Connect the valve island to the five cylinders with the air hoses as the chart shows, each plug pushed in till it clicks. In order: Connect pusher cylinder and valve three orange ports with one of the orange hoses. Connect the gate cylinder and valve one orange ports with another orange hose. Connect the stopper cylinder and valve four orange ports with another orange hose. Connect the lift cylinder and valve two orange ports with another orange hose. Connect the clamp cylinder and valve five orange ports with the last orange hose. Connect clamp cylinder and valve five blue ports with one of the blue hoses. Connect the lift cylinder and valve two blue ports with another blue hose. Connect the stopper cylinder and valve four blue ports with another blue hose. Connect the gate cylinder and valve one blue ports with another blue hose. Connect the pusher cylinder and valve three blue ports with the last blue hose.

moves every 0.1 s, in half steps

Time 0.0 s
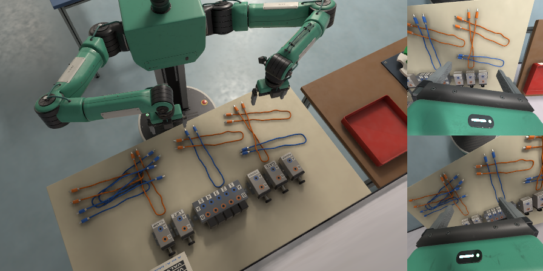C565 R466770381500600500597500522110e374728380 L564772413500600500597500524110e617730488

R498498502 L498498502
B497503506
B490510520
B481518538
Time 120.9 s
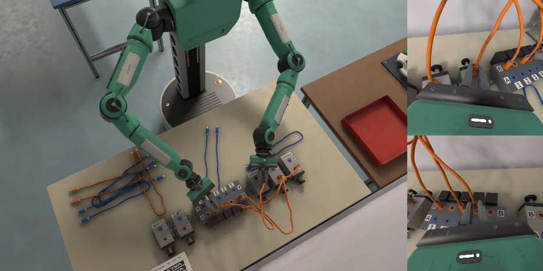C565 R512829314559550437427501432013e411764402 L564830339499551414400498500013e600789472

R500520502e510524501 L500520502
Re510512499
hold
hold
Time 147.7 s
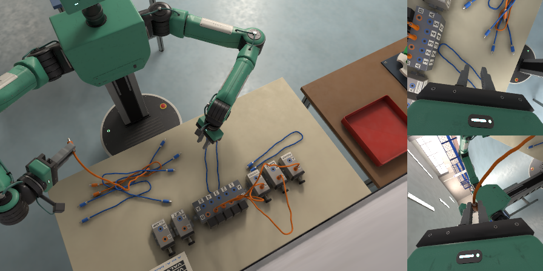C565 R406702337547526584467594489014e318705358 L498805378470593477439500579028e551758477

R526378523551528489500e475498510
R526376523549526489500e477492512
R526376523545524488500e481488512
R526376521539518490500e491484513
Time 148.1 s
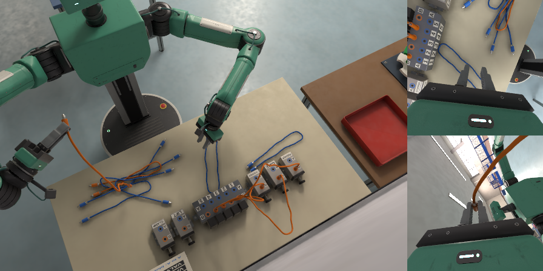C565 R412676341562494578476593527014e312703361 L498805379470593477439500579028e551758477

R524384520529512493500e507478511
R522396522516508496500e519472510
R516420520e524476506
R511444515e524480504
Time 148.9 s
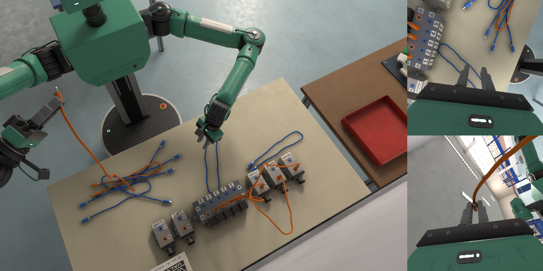C565 R416655345565484574480590538014e316696365 L498805378470593477439500579028e551758477

hold
hold
hold
R498498504
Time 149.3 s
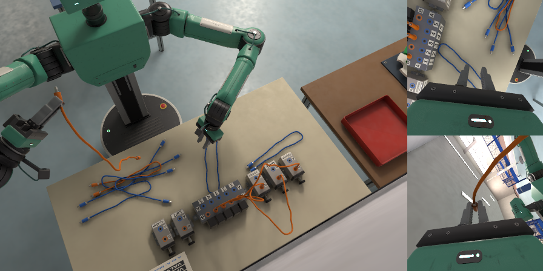C565 R416655345565484574480590538014e316696365 L498805379470593477439500579028e551758477

hold
hold
hold
hold
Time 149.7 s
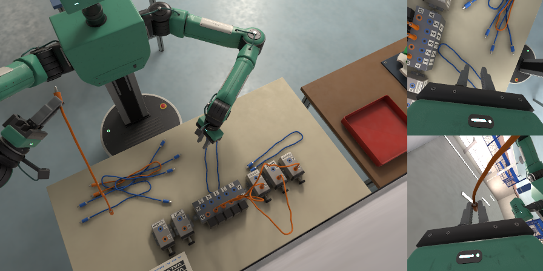C565 R416655345565484574480590538014e315696365 L498805378470593477439500579028e551758477

hold
hold
hold
hold
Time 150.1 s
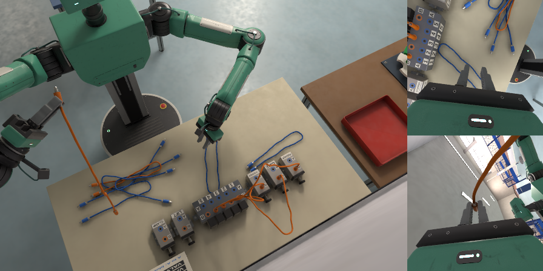C565 R416655345565484574480590538014e315696365 L498805378470593477439500579028e551758477

hold
hold
hold
hold
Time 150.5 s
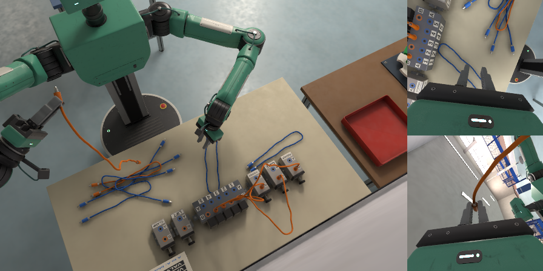C565 R416655345565484574480590538014e315696365 L498805378470593477439500579028e551758477

hold
hold
hold
hold
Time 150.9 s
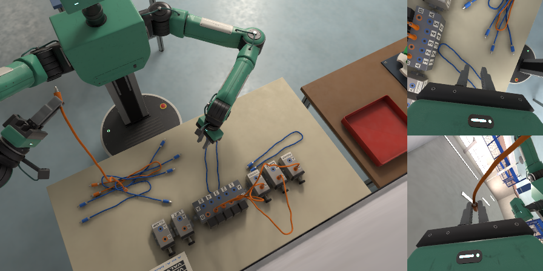C565 R416655345565484574480590538014e316696365 L498805378470593477439500579028e551758477

hold
hold
hold
hold
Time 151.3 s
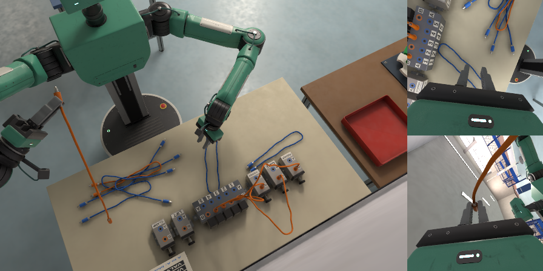C565 R416655345565484574480590538014e316696365 L498805378470593477439500579028e551758477

hold
hold
hold
hold
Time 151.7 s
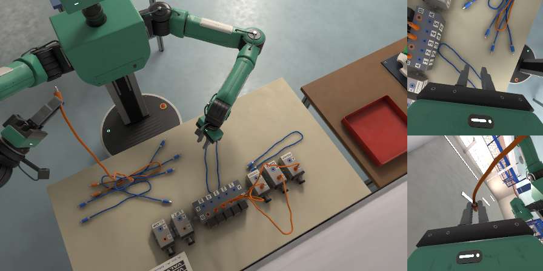C565 R416655345565484574480590538014e315696365 L498805378470593477439500579028e551758477

hold
hold
hold
hold
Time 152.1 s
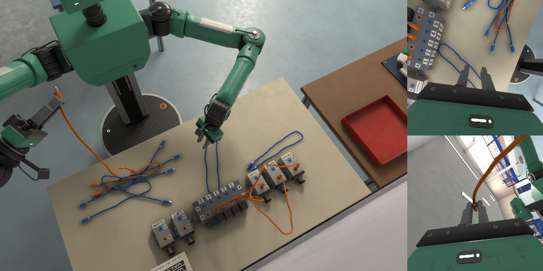C565 R416655345565484574480590538014e315696365 L498805378470593477439500579028e551758477

hold
hold
hold
hold
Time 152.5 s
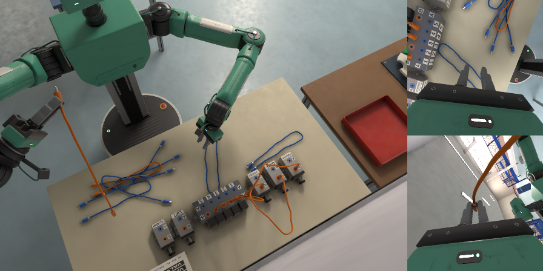C565 R416655345565484574480590538014e315696365 L498805378470593477439500579028e551758477

hold
hold
hold
hold
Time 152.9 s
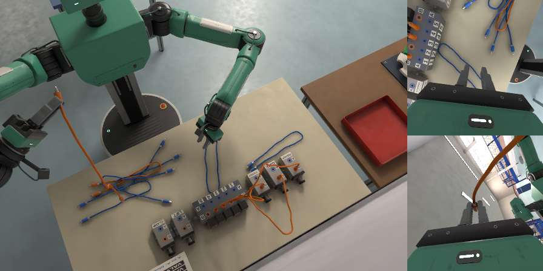C565 R416655345565484574480590538014e315696365 L498805378470593477439500579028e551758477

hold
hold
hold
hold
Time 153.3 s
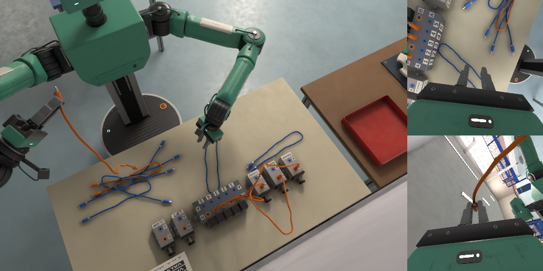C565 R416655345565484574480590538014e315696365 L498805378470593477439500579028e551758477

hold
hold
hold
hold
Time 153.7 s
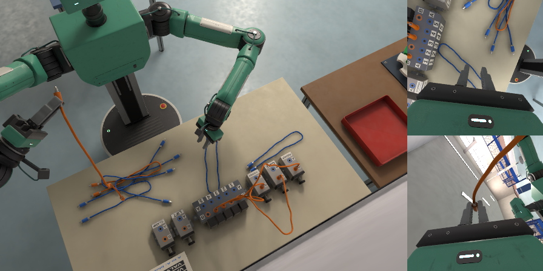C565 R416655345565484574480590538014e315696365 L498805378470593477439500579028e551758477

hold
hold
hold
hold
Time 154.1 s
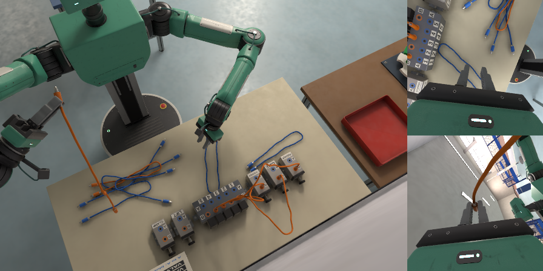C565 R416655345565484574480590538014e315696365 L498805378470593477439500579028e551758477

hold
hold
hold
hold
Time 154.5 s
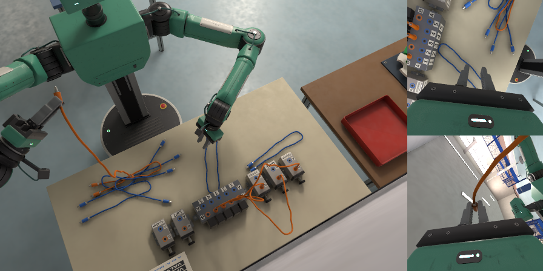C565 R416655345565484574480590538014e315696365 L498805378470593477439500579028e551758477

hold
hold
hold
hold
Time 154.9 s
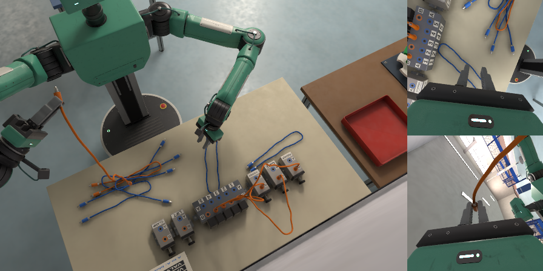C565 R416655345565484574480590538014e315696365 L498805378470593477439500579028e551758477

hold
hold
hold
hold
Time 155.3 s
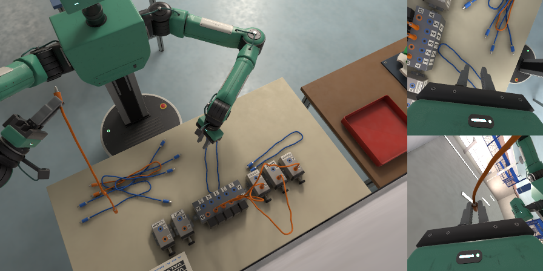C565 R416655345565484574480590538014e315696365 L498805378470593477439500579028e551758477

hold
hold
hold
hold
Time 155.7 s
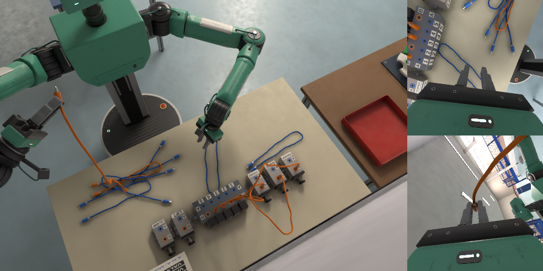C565 R416655345565484574480590538014e315696365 L498805378470593477439500579028e551758477

hold
hold
hold
hold
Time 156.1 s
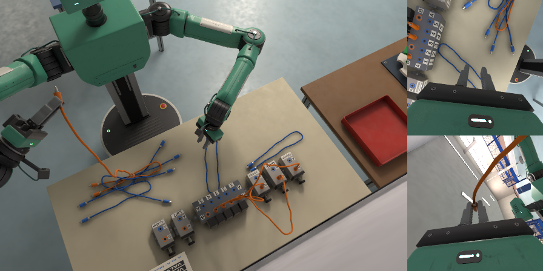C565 R416655345565484574480590538014e315696365 L498805378470593477439500579028e551758477

hold
hold
hold
hold
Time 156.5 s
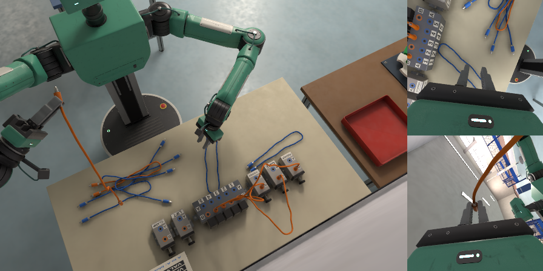C565 R416655345565484574480590538014e315696365 L498805378470593477439500579028e551758477

hold
hold
hold
hold
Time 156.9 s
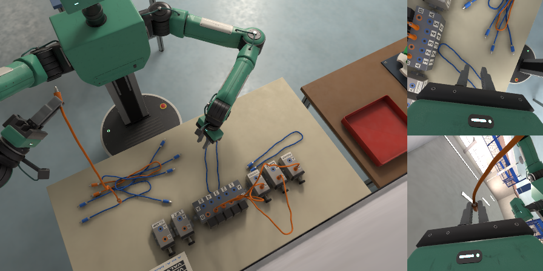C565 R416655345565484574480590538014e315696365 L498805378470593477439500579028e551758477

hold
hold
hold
hold
